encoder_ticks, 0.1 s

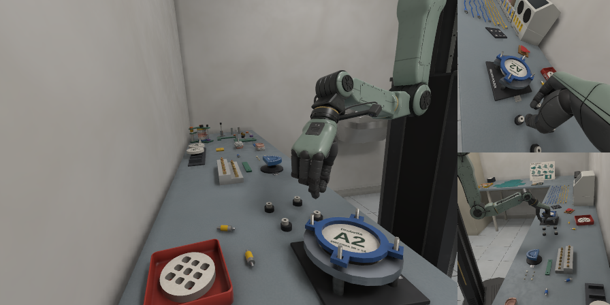R joints 3 -5 112 12 -71 -19, 532 33 87, 0 0 -100, 96 27 0, 7, tips 20 37 148, 21 73 149, 8 53 89, -13 48 79. Torso joints 749. Camera 929 355 317, -44 -86 -25, -88 48 -8
2085,1990,3319,2183,1237,1829,7,20,37,148,21,73,149,8,53,89,-13,48,79,749

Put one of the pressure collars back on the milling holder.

2106,1988,3282,2224,1260,1755,10,20,34,149,21,78,150,8,53,90,-13,48,80,749
